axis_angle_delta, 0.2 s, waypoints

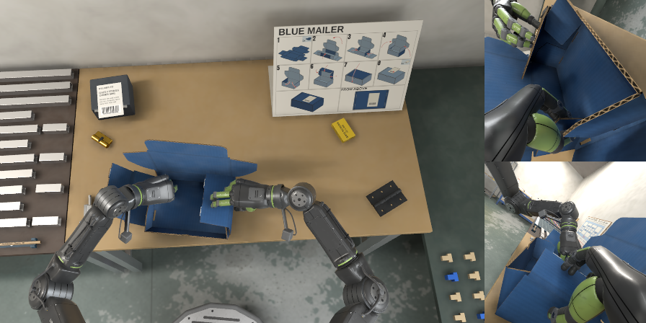R 489 -13 92, 1 57 -82, 1 82 57, 62, tips 15 8 125, 24 85 125, 6 85 124, -10 40 66, -21 39 60. L 534 175 40, 46 7 -89, -17 99 0, 0, tips 16 -34 125, 22 -49 125, 5 -47 122, -10 -43 56, -22 -42 51. Base. Camera 176 -85 1290, 35 3 -94, 8 -100 0

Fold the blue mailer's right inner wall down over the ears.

right position: 0.0 0.6 -1.1; rotation: -1.00 -0.08 0.00 4.5; gripper: 6.3; thumb: 0.0 0.0 0.0; index: 0.0 0.1 0.0; middle: 0.0 0.2 0.1; ring: 0.0 0.0 0.0; little: 0.0 0.0 0.0
left position: -0.1 0.0 -0.8; rotation: 0.07 0.96 -0.27 0.8; thumb: 0.5 -1.5 -0.5; index: -0.1 0.9 -0.4; middle: 0.0 0.1 0.0; ring: 0.0 0.0 0.0; little: 0.0 0.0 0.0
